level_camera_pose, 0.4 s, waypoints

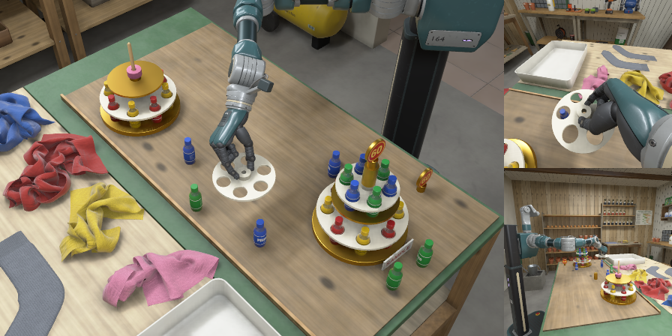R -25 1013 920, 34 82 -46, -81 0 -59, 15, tips 15 24 124, 16 63 126, 7 45 62, -10 43 56, -22 42 51. Base. Camera 1193, 0 74 67, 100 0 0
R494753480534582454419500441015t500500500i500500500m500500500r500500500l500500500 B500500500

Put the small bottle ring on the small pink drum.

R472746509522582447408500461000t501517496i502483495
